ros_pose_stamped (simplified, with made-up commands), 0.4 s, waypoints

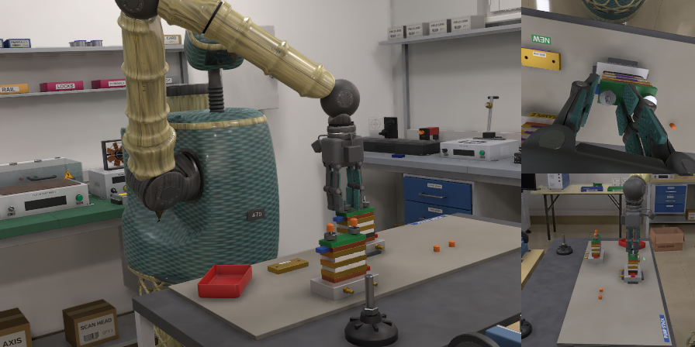R 542 -5 134, 0 0 -100, 22 97 0, 37. Camera 1482 -972 410, -78 61 -15, 62 78 -6
pose: {position: {x: 0.5417, y: -0.0053, z: 0.1343}, orientation: {x: -0.112, y: -0.994, z: -0.002, w: 0.000}}
gripper: {position: 0.0374}

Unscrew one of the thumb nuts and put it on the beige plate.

pose: {position: {x: 0.5419, y: -0.0050, z: 0.1346}, orientation: {x: -0.527, y: -0.850, z: -0.003, w: 0.000}}
